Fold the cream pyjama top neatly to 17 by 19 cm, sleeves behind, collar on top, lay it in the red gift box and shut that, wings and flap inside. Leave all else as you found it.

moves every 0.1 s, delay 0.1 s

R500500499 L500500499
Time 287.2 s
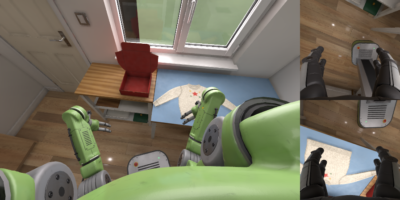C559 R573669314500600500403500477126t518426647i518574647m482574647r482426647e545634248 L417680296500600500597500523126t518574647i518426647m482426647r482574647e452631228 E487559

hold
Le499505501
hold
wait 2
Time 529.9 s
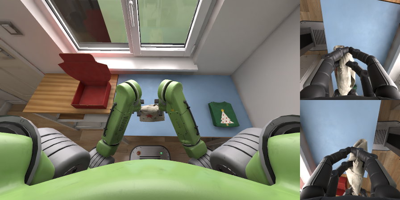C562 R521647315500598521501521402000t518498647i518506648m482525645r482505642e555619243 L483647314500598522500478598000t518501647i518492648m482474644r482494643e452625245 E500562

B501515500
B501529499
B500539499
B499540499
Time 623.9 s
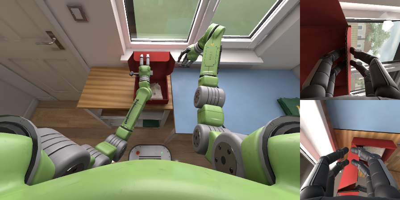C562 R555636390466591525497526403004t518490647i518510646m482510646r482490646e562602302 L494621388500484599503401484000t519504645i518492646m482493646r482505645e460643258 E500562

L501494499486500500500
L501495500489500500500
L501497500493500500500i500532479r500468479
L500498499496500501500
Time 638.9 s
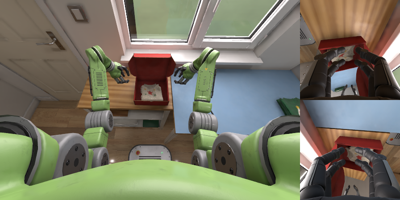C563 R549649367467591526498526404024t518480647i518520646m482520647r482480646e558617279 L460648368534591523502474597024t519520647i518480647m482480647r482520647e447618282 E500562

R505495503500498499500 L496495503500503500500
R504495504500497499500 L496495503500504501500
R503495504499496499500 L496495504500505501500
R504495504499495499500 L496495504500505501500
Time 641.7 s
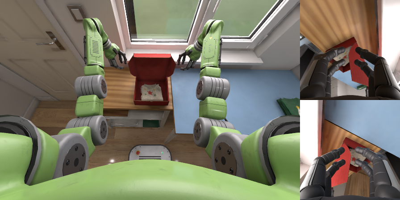C563 R557637386469595506541519411024t518480647i518520646m482520647r482480646e563592307 L454636388531595505544481588024t519520647i518480647m482480647r482520647e444592310 E500562

R495494515 L506494514
R494495513 L506494512
R493495511 L506495510
R493496507 L507496506
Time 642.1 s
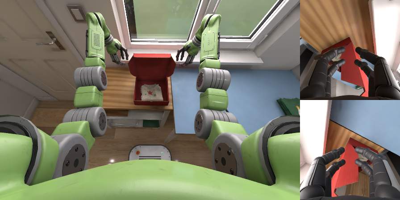C563 R555635393469595505541518411024t518480647i518520646m482520647r482480646e562587313 L457634395531595504544481588024t519520647i518480647m482480647r482520647e445587315 E500562

R493497504 L508497503
R492498501 L509498501
R490498500 L510499499
R488499500 L512499498
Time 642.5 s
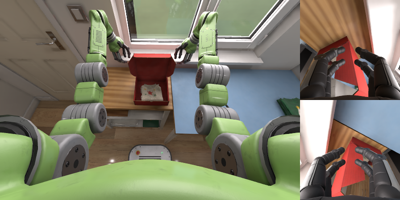C563 R551634396469595506541519411024t518480647i518520646m482520647r482480646e561585315 L460633397531595505544481588024t519520647i518480647m482480647r482520647e446585317 E500562

R487499499 L512499498
R488499498 L511500498
R489499498 L510500498
R490499497 L510499497
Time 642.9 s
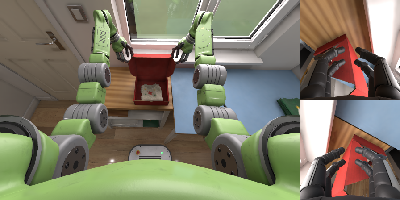C563 R546634396469595506541519411024t518480647i518520646m482520647r482480646e558586316 L465633397531595505544481588024t519520647i518480647m482480647r482520647e449585317 E500562

R491499496 L509499495
R493500495 L507499494
R494500494 L505499494
R495499494 L505499493
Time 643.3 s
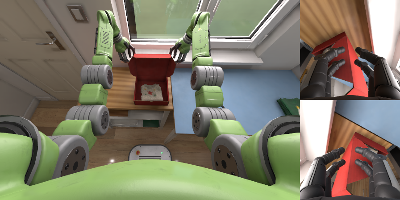C563 R542634395469595506541519411024t518480647i518520646m482520647r482480646e556587315 L469633396531595505544481588024t519520647i518480647m482480647r482520647e451587316 E500562

R495499494 L505499494m500500499
R495499495 L505500495
R495500495m500499500 L505499495
R495500496 L505499496
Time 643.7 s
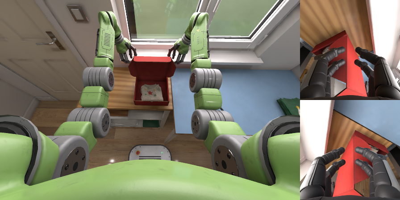C563 R540634394469595506541519411024t518480647i518520646m482521647r482480646e555589313 L471633395531595505544481588024t519520647i518480647m482479646r482520647e452588315 E500562

R495499497 L504499496m500501500
R496499497 L503499497
R497499497 L503500497
hold
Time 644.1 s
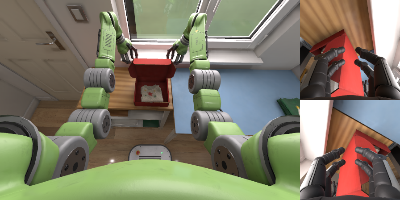C563 R538634393469595506541519411024t518480647i518520646m482520647r482480646e554589313 L473633394531595505544481588024t519520647i518480647m482480646r482520647e453589314 E500562

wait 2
Lm500500501
R501499499t500494500i500505500m500506499r500495500 L499499499t500505500i500495500m500495501r500505500
R502499499t500492500i500507500m500509499r500493500 L497499500t500507500i500492500m500490501r500508500
R504499500m500508500 L496499500m500490500
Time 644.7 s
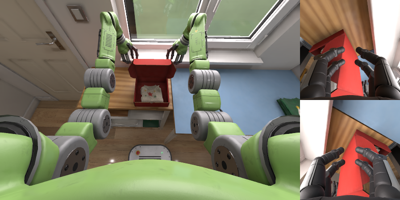C563 R538634393469595506541519411030t518477647i518523646m482523646r482477647e554589313 L473633394531595505544481588030t519523647i518478647m482478647r482522647e453589314 E500562

R505499500 L495499500m500494500
R506499501 L494499500m500499500
R507499501i500501500m500500501r500499500 L494498501
R507498501m500499500 L493498501m500501500
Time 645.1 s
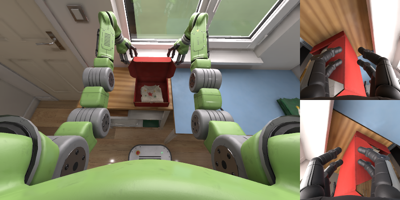C563 R541634394469595506541519411039t518472647i518527646m482529646r482473647e555589313 L471633395531595505544481588039t519527647i518472647m482471647r482528647e452588315 E500562

R507498501m500499500 L492498501
R507498500 L492499500
R507498499 L493499500
R507498499500502500500 L493498499500499500500
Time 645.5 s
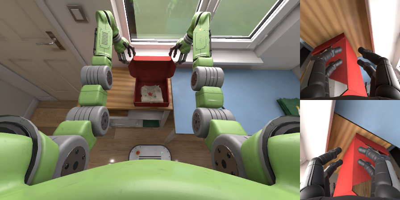C563 R544634395469595506541519411040t518472647i518528646m482528647r482472647e557587314 L467633396531595505544481588039t519527647i518472647m482472647r482528647e450587316 E500562

R507498499500503501500 L493497498500497499500
R506498498500504501500 L494497498500496499500
R506497497500504501500 L494497498500496499500
R507496497500505501500 L493497497500496499500
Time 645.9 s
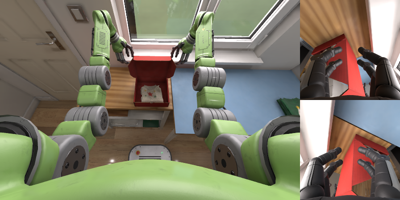C563 R547633395468595507536519409040t518472647i518528646m482528647r482472647e559587314 L465632396532594506540481590039t519527647i518472647m482472647r482528647e449587316 E500562

R507496497500505501500 L493496497500495499500
R507496497500505501500 L493495497500495499500
R507495497500505501500 L493495497500495498500
R506495497500506502500 L493496497499494498500
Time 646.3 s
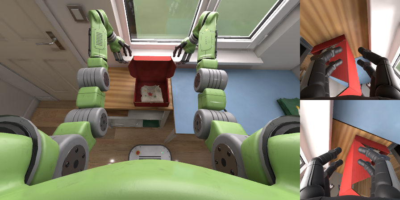C563 R550632394467594509529519406040t518472647i518528646m482528647r482472647e560588313 L462631396533594508533480592039t519527647i518472647m482472647r482528647e447588315 E500562

R505494497500506502500 L494495497499494499500
R505495496499506502500 L494494496500494499500
R505495496499506501500 L495495496500493498500
R504495496500507501500 L496496496500493498500
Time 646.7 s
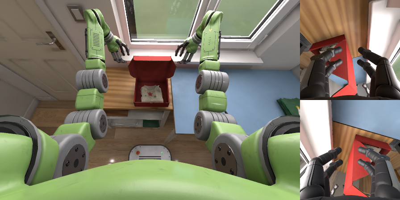C563 R552630394466593512519519404040t518472647i518528646m482528647r482472647e562590312 L459629395535593511524480595039t519527647i518472647m482472647r482528647e445590313 E500562

R503495496500506502500 L497495496500494498500
R503496495500506502500 L497495495499494498500
R503495496500506502500 L497496496499494499500
R502496495500506501500 L497496495500494499500
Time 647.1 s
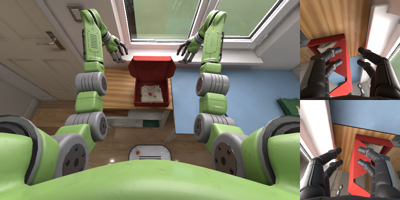C563 R554628393465592515510520402040t518472647i518528646m482528647r482472647e563591310 L458627394536592514513480597039t519527647i518472647m482472647r482528647e444592311 E500562

R502496495500507501500 L498495495500494498500
R502496494499507502500 L498496494499494498500
R502495494499506502500 L498495494500493498500
R502496494500506502500 L498496494500493498500
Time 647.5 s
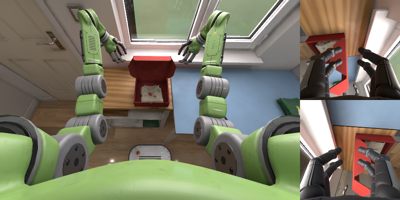C563 R555626391464592518499519402040t518472647i518528646m482528647r482472647e563594308 L457626392537591517504481598039t519527647i518472647m482472647r482528647e443594309 E500562

R502495494500506502500 L498496494500494499500
R502496494500506501500 L498496494499494499500
R501496494500506501500 L498496493499494498500
R501496493499506502500 L498495493500494498500
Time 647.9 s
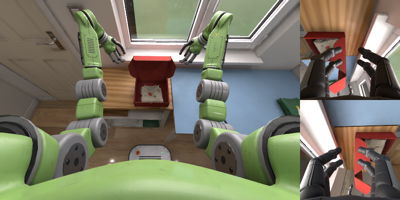C563 R555625389464591522490519402040t518472647i518528646m482528647r482472647e564596305 L456624390537591520493481598039t519527647i518472647m482472647r482528647e443596307 E500562

R501496493499506502500 L498496493500494498500
R501496493500507502500 L499496493499494498500
R501496493500507502500 L499497493499494499500
R501497493500506501500 L499497493500494499500
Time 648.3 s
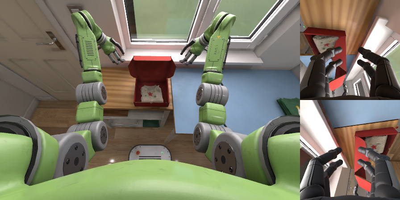C563 R556623387464590525479518404040t518472647i518528646m482528647r482472647e564598302 L455623388538590523484482597039t519527647i518472647m482472647r482528647e443599304 E500562

R501497493500506501500 L499497493500493498500
R501497492500506502500 L499497493500493498500
R501497493499506502500 L499497493499494498500
R500498493499506502500 L499497493499494498500
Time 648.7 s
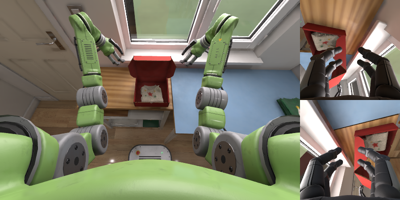C563 R556622384464589528470518406040t518472647i518528646m482528647r482472647e564601299 L455622386537589527474483595039t519527647i518472647m482472647r482528647e443602301 E500562

R500498493500506502500 L499498493500494499500
R500498493500506501500 L500499493500494499500
R500498493500506501500 L500498493500494498500
R499499493500506502500 L500499493499494498500
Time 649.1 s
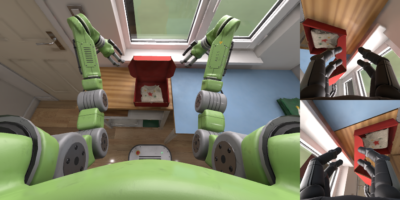C563 R556622382465588531461516409040t518472647i518528646m482528647r482472647e564603297 L455621383537588530464484592039t519527647i518472647m482472647r482528647e443604299 E500562

R499499494500506502500 L500499494499494498500
R499499494499507502500 L501499494500494498500
R499500493499507502500 L501499494500494499500
R499499493500506501500 L501499493500494499500
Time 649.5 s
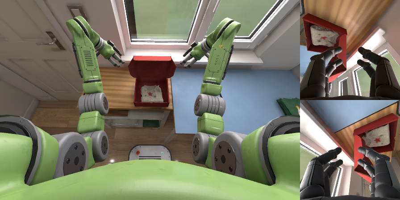C563 R556622380466588534451514414040t518472647i518528646m482528647r482472647e563606294 L455621381536587533455485588039t519527647i518472647m482472647r482528647e443607296 E500562

R498499493500506501500 L502498493500493498500
R497499493500506502500 L502499493499493498500
R497499493500506502500 L502499494499494498500
R497499494499506502500 L503500494500494499500
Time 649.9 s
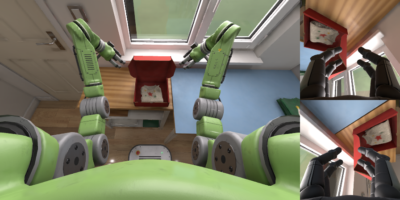C563 R555621377467587537443513419040t518472647i518528646m482528647r482472647e562609291 L456621379535587536446487583039t519527647i518472647m482472647r482528647e444609294 E500562

R497500493499506502500 L503500493500494499500
R497499493500506501500 L503499493499494498500
R496499493500506501500 L503498493500494498500
R496499493500506502500 L503499493500494498500
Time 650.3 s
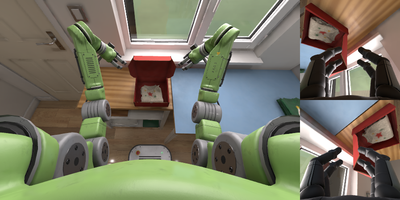C563 R554621375469586540435511425040t518472647i518528646m482528647r482472647e561611288 L457620376533586538438489578039t519527647i518472647m482472647r482528647e445612291 E500562

R496499493500506502500 L503499494500494499500
R496499494500506501500 L504500494499495499500
R496500494499505501500 L504500494499495498500
R496499495499505502500 L503499495500495498500
